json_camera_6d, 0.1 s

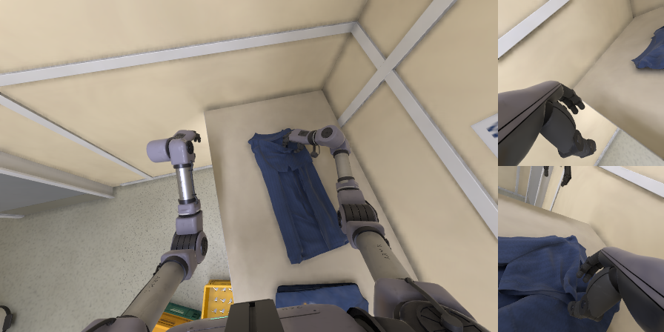R 211 -93 840, -9 36 93, -81 -57 14, 45, tips 15 17 125, 23 77 125, 5 77 125, -13 77 122, -34 77 110. L -244 -84 750, 1 31 95, -16 94 -31, 58, tips 15 -10 124, 24 -83 125, 5 -83 125, -14 -83 122, -36 -84 110. Base. Camera 802, 0 -36 -93
{"right": {"position": [0.211, -0.093, 0.840], "rotation": [-0.579, 0.741, -0.339, -0.811, -0.567, 0.144], "gripper": 0.045, "thumb": [0.015, 0.017, 0.125], "index": [0.023, 0.077, 0.125], "middle": [0.005, 0.077, 0.125], "ring": [-0.013, 0.077, 0.122], "little": [-0.034, 0.077, 0.110]}, "left": {"position": [-0.244, -0.084, 0.750], "rotation": [0.987, 0.148, -0.060, -0.160, 0.938, -0.308], "gripper": 0.058, "thumb": [0.015, -0.010, 0.124], "index": [0.024, -0.083, 0.125], "middle": [0.005, -0.083, 0.125], "ring": [-0.014, -0.083, 0.122], "little": [-0.036, -0.084, 0.110]}, "base": [0.000, 0.000, 0.000]}

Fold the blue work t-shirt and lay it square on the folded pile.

{"right": {"position": [0.215, -0.098, 0.826], "rotation": [-0.555, 0.760, -0.338, -0.828, -0.544, 0.136], "gripper": 0.046, "thumb": [0.015, 0.016, 0.125], "index": [0.023, 0.077, 0.125], "middle": [0.005, 0.077, 0.125], "ring": [-0.013, 0.078, 0.122], "little": [-0.034, 0.078, 0.109]}, "left": {"position": [-0.244, -0.084, 0.750], "rotation": [0.987, 0.148, -0.060, -0.160, 0.938, -0.308], "gripper": 0.058, "thumb": [0.015, -0.010, 0.124], "index": [0.024, -0.083, 0.125], "middle": [0.005, -0.084, 0.126], "ring": [-0.014, -0.084, 0.122], "little": [-0.036, -0.084, 0.110]}, "base": [0.000, 0.000, 0.000]}
